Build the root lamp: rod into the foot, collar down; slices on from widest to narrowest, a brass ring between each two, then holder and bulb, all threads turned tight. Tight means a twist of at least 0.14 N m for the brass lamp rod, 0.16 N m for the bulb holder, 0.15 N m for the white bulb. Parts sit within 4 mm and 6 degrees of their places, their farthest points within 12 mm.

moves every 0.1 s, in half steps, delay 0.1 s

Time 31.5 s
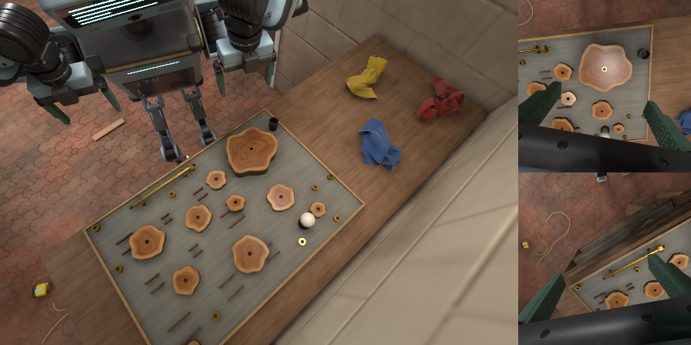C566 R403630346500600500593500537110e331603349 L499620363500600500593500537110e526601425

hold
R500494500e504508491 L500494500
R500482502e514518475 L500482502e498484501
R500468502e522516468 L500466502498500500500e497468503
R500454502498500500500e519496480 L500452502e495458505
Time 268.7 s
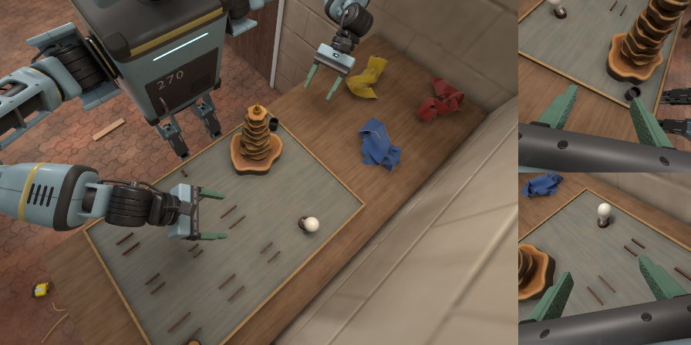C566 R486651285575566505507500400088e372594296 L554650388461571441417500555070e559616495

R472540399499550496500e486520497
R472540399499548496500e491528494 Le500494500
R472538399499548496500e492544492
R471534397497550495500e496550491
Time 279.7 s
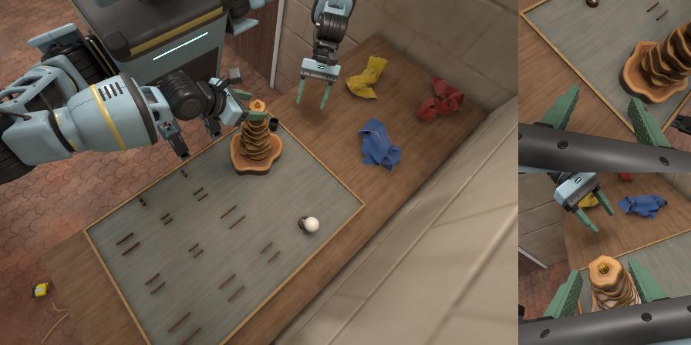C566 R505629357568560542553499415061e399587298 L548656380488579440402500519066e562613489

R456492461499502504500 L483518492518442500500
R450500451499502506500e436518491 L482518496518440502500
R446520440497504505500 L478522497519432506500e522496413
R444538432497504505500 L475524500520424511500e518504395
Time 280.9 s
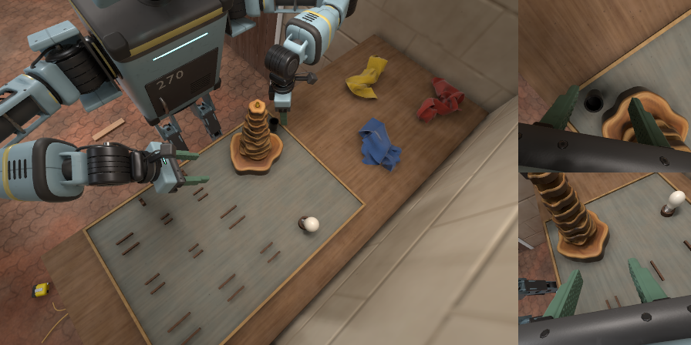C566 R470646317564570533546500411061e357608298 L531671383515599500497500400066e567608445

R483514477 L470520514496442518500
L474518513498464510500
L484514507499482506500
L496504501
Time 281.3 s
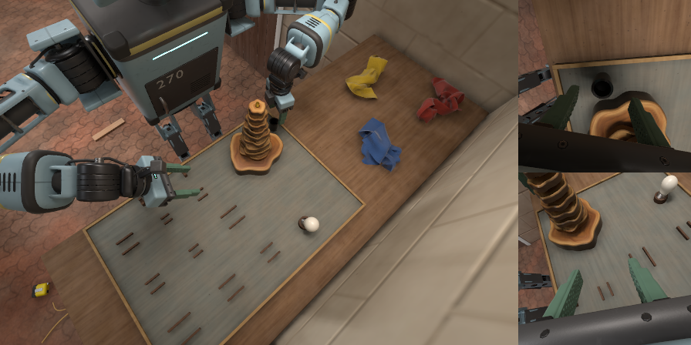C566 R465650311563571532545500411061e353610299 L524676386501600501542501409066e568612447

L500500500
hold
L500502500500500500481
L500518500
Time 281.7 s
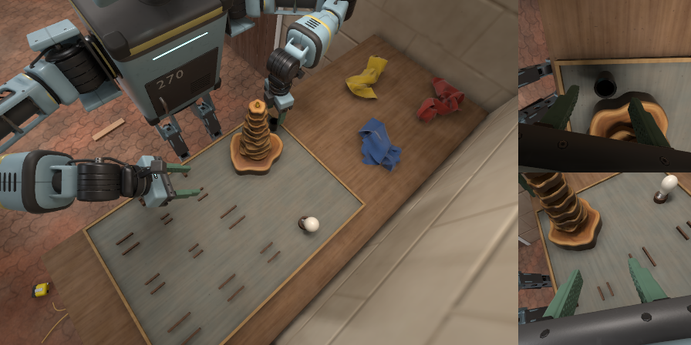C566 R465650311563571532545500411061e353610299 L523677386500600501544501410066e568612448

L500536498
L500546498
L500548498
L500540500
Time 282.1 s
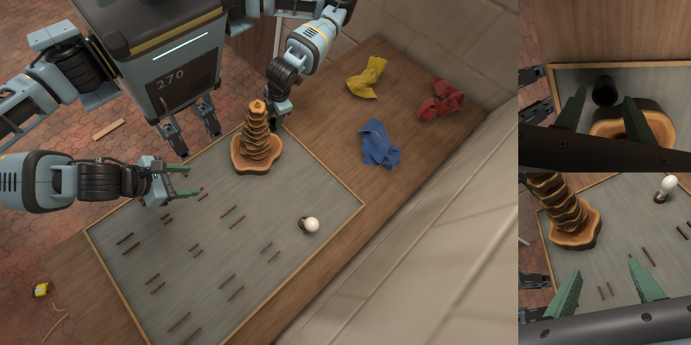C566 R465650311563571532545500411061e353610299 L523685386500600501544501410047e568616447

L500530500
L500516500
hold
hold
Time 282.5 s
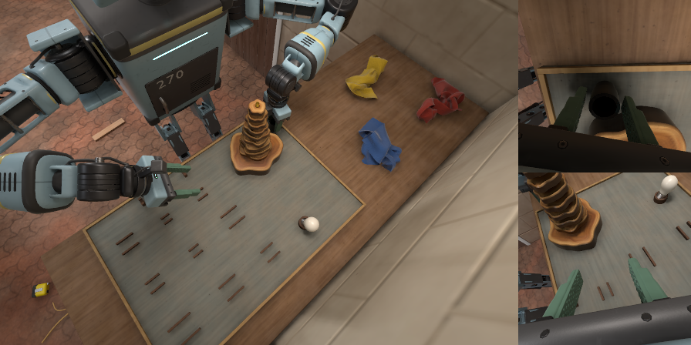C566 R465650311563571532545500411061e353610299 L523690386500600501544501410047e568620446

L500500500500502500460
L500500500500502500460
L500500500500500500460
hold
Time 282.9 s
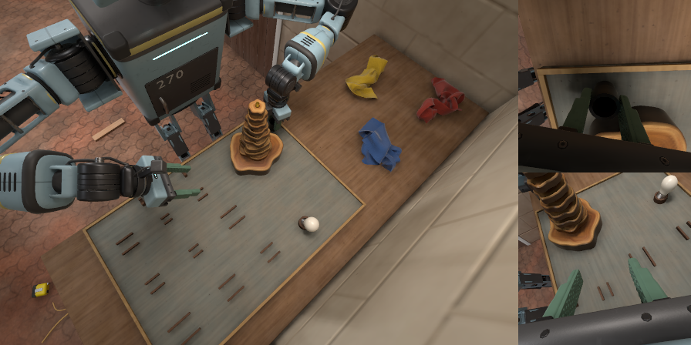C566 R465650311563571532545500411061e353610299 L523690386500600501543501410035e568620446

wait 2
L500498500
L500476500
L498450500e500470502
L497426495500498500500e498456500
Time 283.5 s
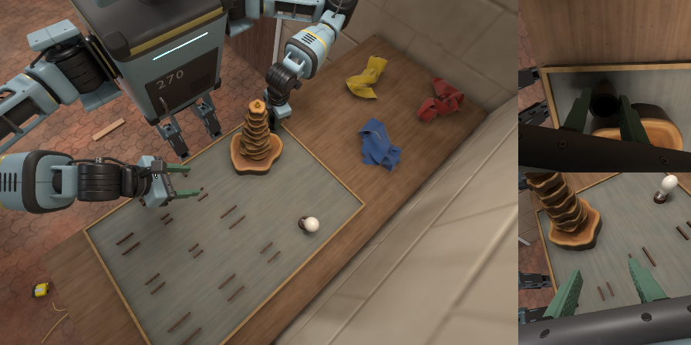C566 R465650311563571532545500411061e353610299 L523686386500600500544501410034e568619446

L496412493500496500500e496452499
L494402490
L492398490500498500500
L492398490500496500500
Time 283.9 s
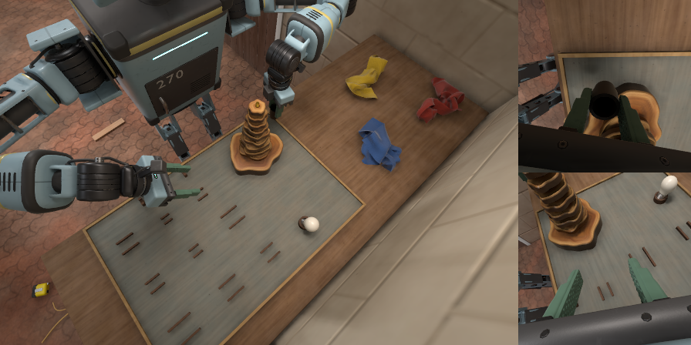C566 R465650311563571532545500411061e353610299 L522666384500600500545500411034e568609446

L493396488500496500500
L493396488502496500500
L493398488e483446486
L493398488500498500500e480442489
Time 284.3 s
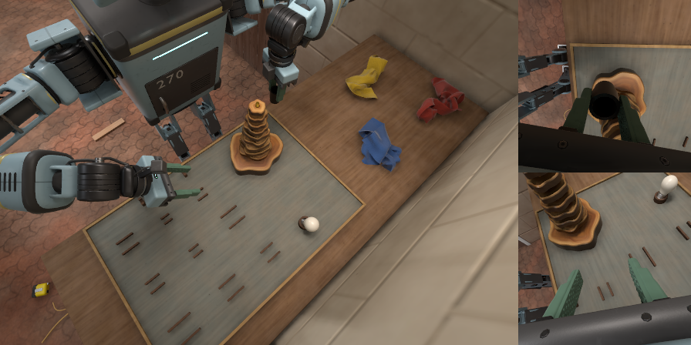C566 R465650311563571532545500411061e353610299 L521643382500600501548501412034e565598444

Re500500500 L493398488500496500500e472430496
L485402478500496500500e463420489
L475410465500496500500e454420475
L461434446500496500500e454440450
